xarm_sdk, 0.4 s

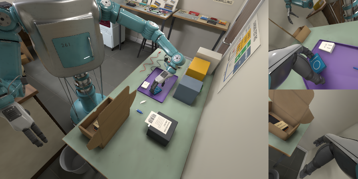R 517 -279 152, 0 0 -100, 97 25 0, 96, tips 15 -12 123, 21 106 124, 4 106 125. L 507 373 28, 1 -1 -100, -8 100 -1, 84, tips 15 3 124, 21 -97 125, 5 -95 125. Base. Camera 876 -109 644, -53 41 -74, 55 83 7
right.set_servo_cartesian([517.3, -279.1, 152.0, -179.9, 0.1, 104.2])
right.set_gripper_position(850)
right.move_thumb(15.0, -12.0, 123.1)
right.move_index(21.2, 105.6, 124.2)
right.move_middle(4.1, 106.3, 125.3)
left.set_servo_cartesian([506.9, 372.7, 28.1, -179.4, 0.4, -175.5])
left.set_gripper_position(742)
left.move_thumb(15.0, 2.7, 124.5)
left.move_index(20.8, -96.7, 125.5)
left.move_middle(4.7, -95.4, 124.9)
base.move(0.0, 0.0, 0.0)

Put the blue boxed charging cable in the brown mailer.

right.set_servo_cartesian([517.6, -278.8, 151.7, -179.9, 0.1, 104.2])
left.set_servo_cartesian([505.6, 373.5, 16.1, -180.0, 0.2, -175.5])
left.set_gripper_position(745)
left.move_thumb(15.1, 2.6, 124.5)
left.move_index(20.8, -96.6, 125.5)
left.move_middle(3.8, -97.1, 125.4)
base.move(-0.2, -0.1, 0.0)
